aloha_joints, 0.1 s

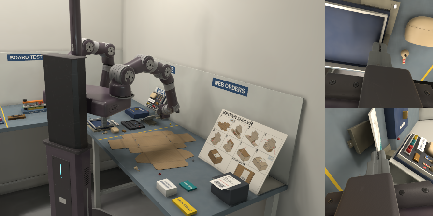R joints 13 73 25 63 -86 -56 -67, 575 -123 82, 43 74 -51, 25 44 86, 2. L joints -13 47 41 105 2 -15 -18, 306 133 34, 2 0 -100, -50 -87 -1, 2. Torso joints 828. Base. Camera -1155 -1071 742, 85 45 -29, 48 -88 4
[-0.230, 0.821, 0.722, 1.835, 0.029, -0.255, -0.321, 0.02, 0.234, 1.275, 0.432, 1.091, -1.496, -0.970, -1.176, 0.02, 0.828, 0.000, 0.000, 0.000]

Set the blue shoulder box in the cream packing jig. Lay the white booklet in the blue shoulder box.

[-0.236, 0.833, 0.717, 1.823, 0.047, -0.245, -0.333, 0.00, 0.234, 1.275, 0.432, 1.092, -1.496, -0.970, -1.176, 0.00, 0.828, 0.000, 0.000, 0.000]
